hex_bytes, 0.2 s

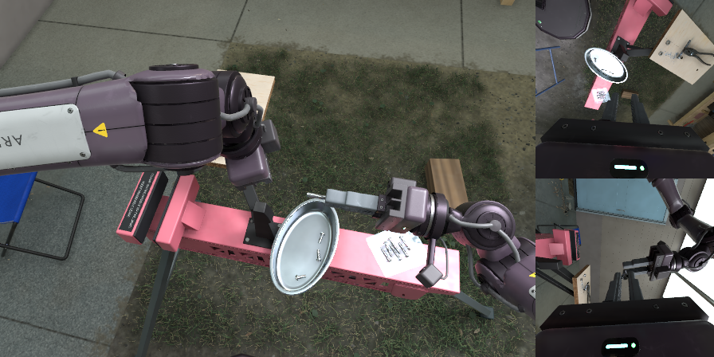R 69 509 249, -97 0 23, -5 -97 -22, 12. L -40 498 304, 17 96 22, -20 -18 96, 22. Camera 878, -5 87 49, 100 6 0

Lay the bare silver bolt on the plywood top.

800800800800800800FFF6B96876B879B793AAFCBF
